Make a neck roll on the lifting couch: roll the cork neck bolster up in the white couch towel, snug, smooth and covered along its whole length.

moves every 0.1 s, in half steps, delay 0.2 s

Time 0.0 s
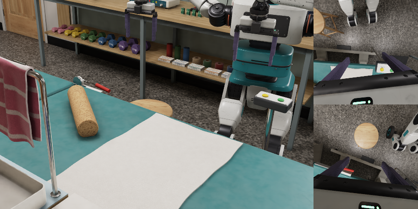C527 R485643720500600500593500463128e529586780 L600633614500600500593500463128e674577616

hold
B503500496
B510500485
B521499469
R500502500 B531499455
R499502502 L496502498 B539498444
R499500502 B544498435
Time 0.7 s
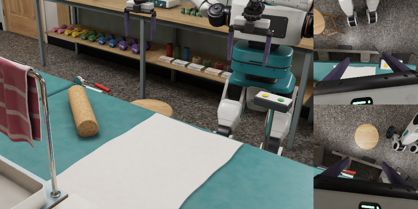C527 R483643725500600500590500457128e531586781 L591633612500600500590500457128e668577610

L497500501 B547497430
B548497429
B547497431
B543497436
B537498445
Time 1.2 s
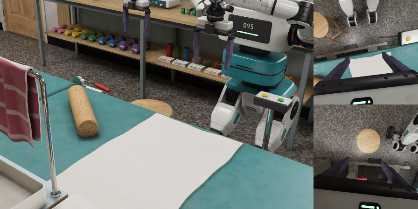C527 R478643744500600500575500434128e540586785 L550633606500600500575500434128e620577582

B529498457
B519499471
R500500500 L503500499 B509500486
R501498498 B508500502
B518500517
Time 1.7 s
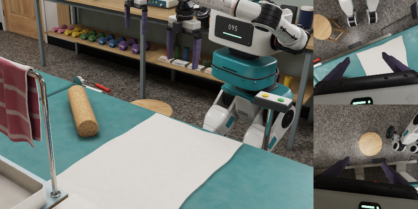C527 R477643755500600500565500424128e545586786 L529633607500600500565500424128e596577575

R497502497 B533501532
L498504495 B546502543
R498500495 B554503549
L501500498 B555503550
B550502546
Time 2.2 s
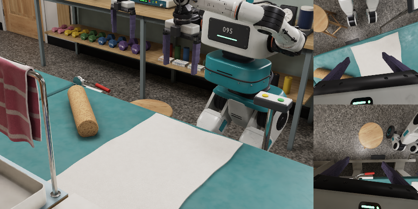C527 R455643724500600500574500432128e518586764 L525633584500600500574500432128e595578559

B540501537
B525501524
hold
R502498505 L500498504
L500498504
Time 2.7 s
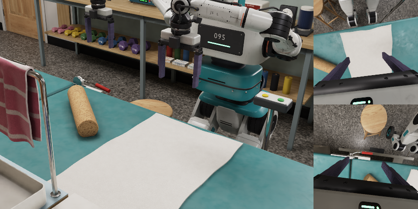C527 R438643692500600501581500441128e495586739 L524633561500600501581500441128e596578545

hold
hold
hold
hold
hold
hold
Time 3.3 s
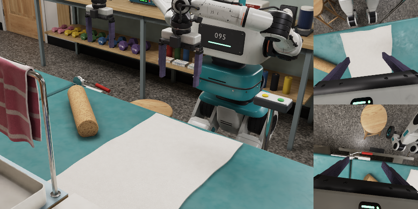C527 R438643693500600500581500441128e496586740 L524633563500600500581500441128e596578546

L497502497499502502500
L491506490496504505500
L485510485492506508500
L479512478490510509500
L473514471486514512500
L467514466482518516500
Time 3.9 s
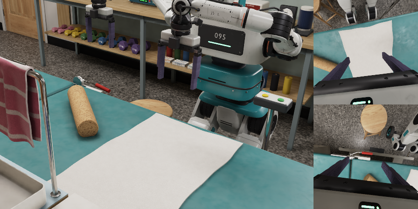C527 R438643693500600500581500441128e496586740 L521635559495600495578501437128e597578545

L461514464479522519500
L456512461476524520500
L449510456472528520500
L445504457469534522500
L440498461466540523500
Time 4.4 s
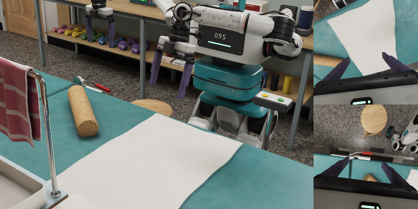C527 R438643693500600500581500441128e496586740 L510638549476594478562498422128e598581543

L438492467461544525500
L434486476457548525500e511520485
L433480489453554523500e511524485
L431470503450558524500e513522486
L435458516447560527500e517518486
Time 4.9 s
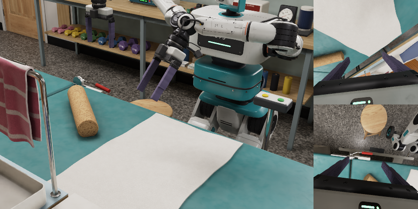C527 R438643693500600500581500441128e496586740 L492636541444574463527474407128e601585540

L436442527444562530500e522516485
L441424536438564532500
L452404540435564535500
L468392543434562537500
L487394545432560536500e543504486
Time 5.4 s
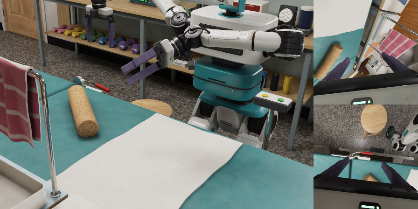C527 R438643693500600500581500441128e496586740 L477621548412540473492433426128e605589537

L507406551429558533500e544500488
L523428558426556529500e544504488
L539456562424554526500e541508489
L552486561421554521500
L563516555420552514500
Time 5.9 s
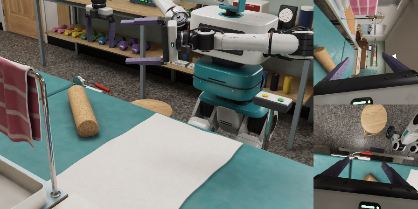C527 R438643693500600500581500441128e496586740 L479597563402505517494400499128e618589533

L573542542420550509500
L581566528420548503500e541504496
L587586511421546497500e538504497
L591600491423546491500e538508497
L596608469428542486500e535506500
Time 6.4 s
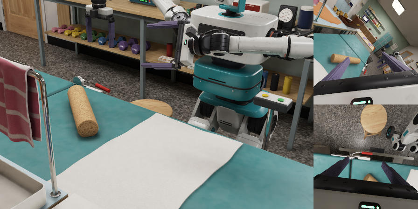C527 R438643693500600500581500441128e496586740 L499610573417527549516427567128e630590532

L601608452432540482500e539502501
L605604438435538479500e534502502
L606598426439534474500e530502502
L605588417445528470500e527502503
L606576410450526470500e524502504
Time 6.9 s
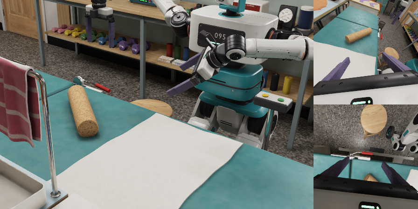C527 R438643693500600500581500441128e496586740 L524636562441566546536470588128e638592532

L606562410455522468500e524502504
L602550413461518468500e523504503
L597538420465516470500e518502503
L590528428471514470500e518502503
L580518436475510472500e512500503
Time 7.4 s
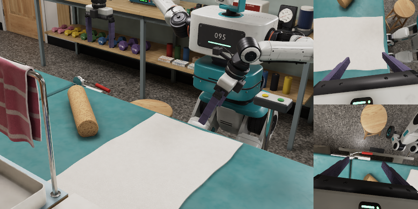C527 R438643693500600500581500441128e496586740 L553654539471593522551496586128e646593533

L570512443480508476500e510500502
L561506454483506480500e510502502
L550502465487504484500
L537502475490502487500
L522500483493500491500
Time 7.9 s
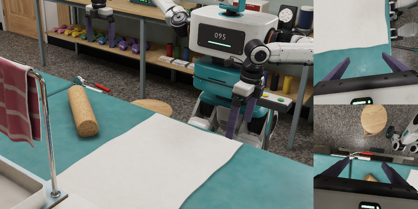C527 R438643693500600500581500441128e496586740 L575658523495600503558500581128e652595534

L512500492
L503500497499500497500
hold
hold
hold
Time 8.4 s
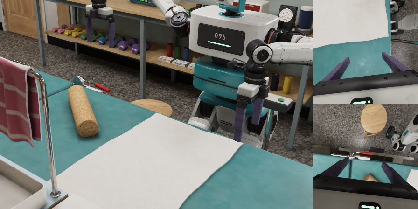C527 R438643693500600500581500441128e496586740 L578658520500600500558500581128e652594534

R498500499
R496502494499498502500
R493504486499494502500
R487504479498490504500
R480506470496488505500
R475508461495484507500
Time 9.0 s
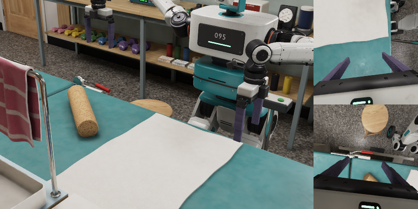C527 R437644691498600500583501445128e494587740 L578658520500600500558500581128e652594534

R472510453494480508500
R472512442492476509500e473512486
R470512433491474511500e470512483
R468512423490472513500e467520481
R467514414487470514500e462526477
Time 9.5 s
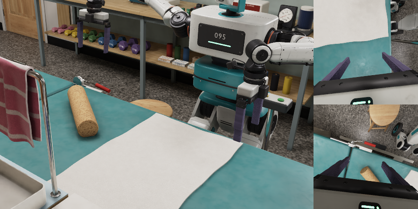C527 R430646679492599493591504459128e488590737 L578658520500600500558500581128e652594534

R469514404485466515500e462532477
R471512394482464516500e460534472
R475510387480464517500
R480508378477462518500
R485506372476460520500
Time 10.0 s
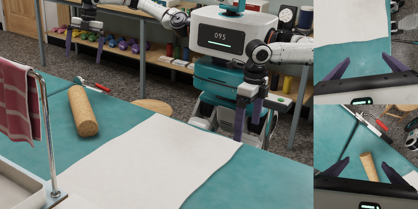C527 R422650653484596476598514488128e477597730 L578658520500600500558500581128e652594534

R492502366473462521500
R498496362469462522500
R503490360466462523500e473556456
R507484362463466525500e478568454
R512478366460468527500e482572451
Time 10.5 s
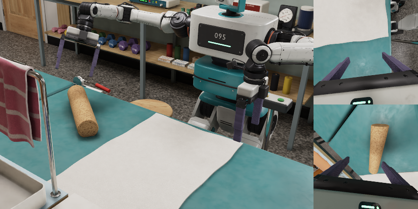C527 R420650617481583448593533518128e467612718 L578658520500600500558500581128e652594534

R514472371459472526500e489576450
R512460370453478528500e495580446
R510454376448486530500e504578450
R505450396451496529500e507558464
R508456421457502523500e503526482
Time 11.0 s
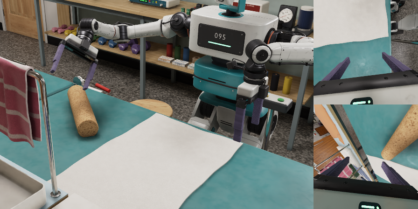C527 R424641578481547414573565520128e463637701 L578658520500600500558500581128e652594534

R517466444462502517500e499496502
R526478465467498510500e496472520
R535488485472494505500e494460528
R544498499476490501500e497454533
R552506511477484497500e499450532
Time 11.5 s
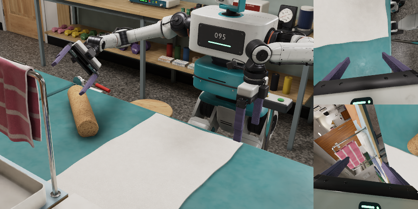C527 R429634564478513403563577496128e462636701 L578658520500600500558500581128e652594534

R556508526477480492500e503452534
R554504541478478491500e506452537
R557494550482472492500e507452534
R554480556482466501500e508454532
R560472554482460516500e505466519
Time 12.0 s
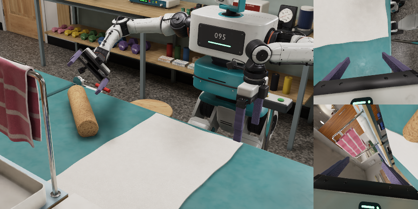C527 R443634572496494400569572493128e463623711 L578658520500600500558500581128e652594534

R564474543486458533500e501482507
R571486526490458548500e494492493
R572502514492458560500e488500477
R571518507493458567500e484504467
R566534504493458571500e481500459
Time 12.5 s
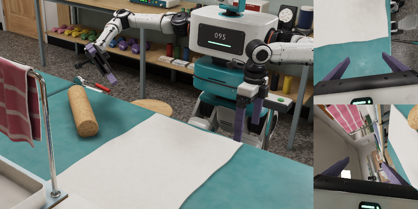C527 R459630582532488406547588505128e464618713 L578658520500600500558500581128e652594534

R557546505494456574500e480496455
R545556506497456573500e480494450
R531562509498458571500e482488451
R514564513501458570500e484480452
R497564518504460567500e486478452
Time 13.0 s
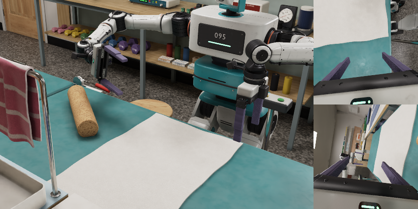C527 R475643584568522430472596504128e458617700 L578658520500600500558500581128e652594534

R481562520507462564500e488478458
R464554524509464560500e492474457
R452544525512466558500e494468458
R441536527513470556500e496466463
R434526528515472552500
